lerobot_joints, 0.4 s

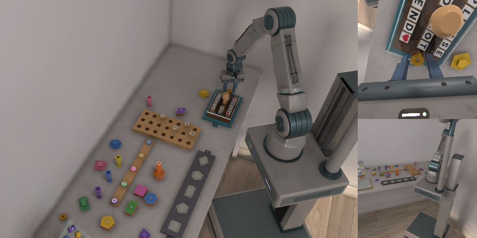R joints 87 38 8 117 -12 26 -153, 132 -438 62, -1 0 -100, 99 -11 -1, 36. Torso joints 576. Base. Camera 771 822 1413, -19 -63 -75, -97 24 5
{"j1.pos": 87.4, "j2.pos": 37.7, "j3.pos": 8.3, "j4.pos": 117.4, "j5.pos": -12.4, "j6.pos": 25.9, "j7.pos": -153.5, "grip.pos": 33, "t1.pos": 576.4, "forward.pos": 0.0, "left.pos": 0.0, "turn_left.pos": 0.0}

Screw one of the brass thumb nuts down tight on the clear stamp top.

{"j1.pos": 87.2, "j2.pos": 37.7, "j3.pos": 8.3, "j4.pos": 117.5, "j5.pos": -12.4, "j6.pos": 25.9, "j7.pos": -153.5, "grip.pos": 0, "t1.pos": 576.4, "forward.pos": 0.1, "left.pos": 0.0, "turn_left.pos": 0.0}
